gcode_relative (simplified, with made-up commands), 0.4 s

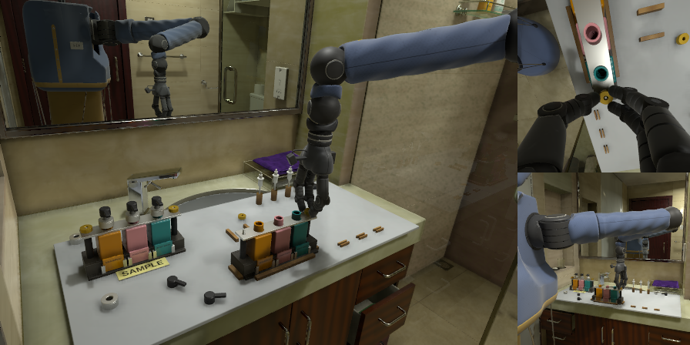R 667 -420 944, 0 0 -100, 92 -40 0, 12, tips 0 -17 176, 15 17 177, -15 18 177. Base. Camera 192 242 1348, 67 -65 -37, -68 -73 6

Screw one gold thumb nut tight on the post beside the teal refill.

G91 G1 X0.2 Y-0.6 Z4.0 A0.1 B0.0 C6.5 S14.4
M100 (thumb) 0.0 -4.0 1.0
M100 (index) 0.0 4.2 0.2
M100 (middle) 0.0 5.1 1.1
